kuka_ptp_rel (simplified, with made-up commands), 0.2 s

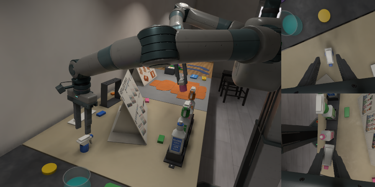R joints 106 10 -107 118 -65 67 -167, 370 31 274, -28 0 -96, 96 -9 -28, 27. L joints 89 47 -113 68 -82 68 -85, 692 460 118, -1 0 -100, 97 -25 -1, 51. Torso joints 847. Base. Camera 249 1035 563, 31 -88 -36, -93 -36 9

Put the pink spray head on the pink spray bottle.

R: PTP_REL {A1 -1.36, A2 -2.38, A3 -0.66, A4 -0.42, A5 -0.38, A6 -1.47, A7 1.39}
R: GRIP(16.8)
L: PTP_REL {A1 0.03, A2 -0.08, A3 -0.01, A4 -0.01, A5 -0.01, A6 0.06, A7 0.07}
